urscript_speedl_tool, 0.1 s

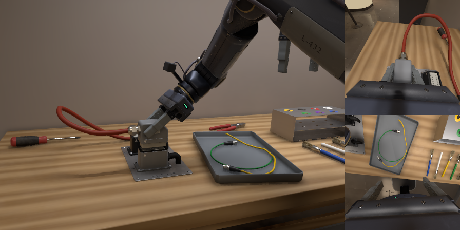R 313 45 677, 0 100 0, 86 0 50, 110. L -60 210 662, -72 65 -25, -32 0 95, 41. Camera 1167, 1 25 97, 100 -2 0

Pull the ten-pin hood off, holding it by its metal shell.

speedl(in_tool([0.000, 0.000, 0.000, 0.00, 0.00, 0.00]), a=5) # right
rq_move(0) # right
speedl(in_tool([0.000, 0.000, 0.000, 0.00, 0.00, 0.00]), a=5) # left
rq_move(184) # left
